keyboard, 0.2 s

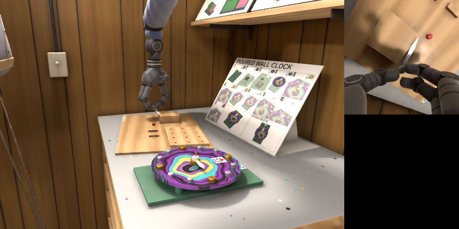R -78 284 1127, -2 100 -1, -77 -2 -64, 4, tips 0 -16 158, 15 14 161, -15 7 159. Camera 337, 0 27 96, 100 0 0

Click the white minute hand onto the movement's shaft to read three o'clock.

> d7 r13 s39 q7 x4
